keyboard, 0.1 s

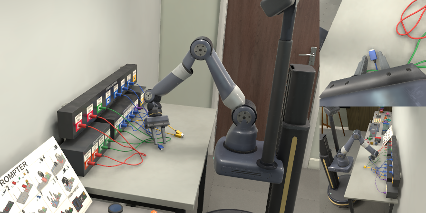R 25 728 1526, 19 82 -54, -94 0 -34, 33. Base. Camera 758, 1 34 94, 100 -3 0

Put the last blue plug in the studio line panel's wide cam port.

> f5 s2
